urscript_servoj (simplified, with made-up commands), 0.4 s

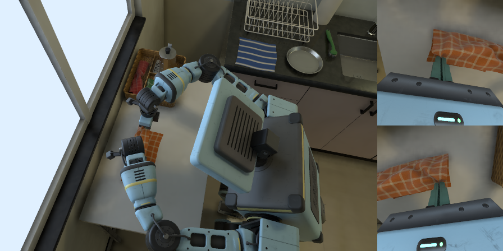R joints 137 30 -93 86 -82 93 -123, 582 -155 115, 6 0 -100, -1 -100 0, 2. L joints 135 15 -90 77 97 -93 62, 582 50 115, 7 -1 -100, -1 -100 1, 2. Torso joints 310. Base. Camera 368 420 1183, 3 -50 -87, -98 -19 7
right: servoj([2.3859, 0.5226, -1.6184, 1.5027, -1.4282, 1.6206, -2.1522])
right: rq_move(251)
left: servoj([2.3482, 0.2622, -1.5633, 1.3488, 1.6880, -1.6315, 1.0840])
left: rq_move(251)
set_torso([0.310])
set_base([0.000, 0.000, 0.0000])

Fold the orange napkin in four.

right: servoj([2.3342, 0.5640, -1.6379, 1.6230, -1.4266, 1.5902, -2.0776])
right: rq_move(255)
left: servoj([2.2894, 0.3055, -1.5781, 1.4728, 1.6944, -1.6147, 1.1625])
left: rq_move(254)
set_torso([0.311])
set_base([0.000, 0.000, 0.0001])
